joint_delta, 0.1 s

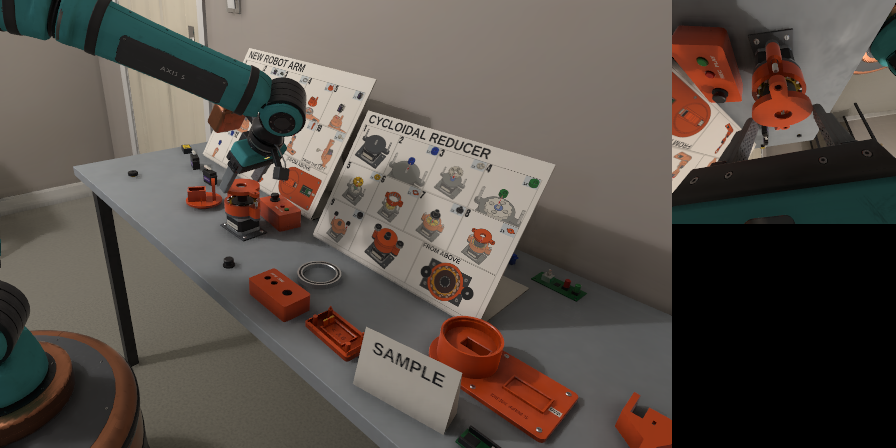R joints 49 2 112 28 88 -132, 472 -322 118, 14 55 -82, -97 24 0, 77. Camera -304 -900 508, 81 36 -45, 43 -90 5

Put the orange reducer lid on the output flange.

R501502503502498497490
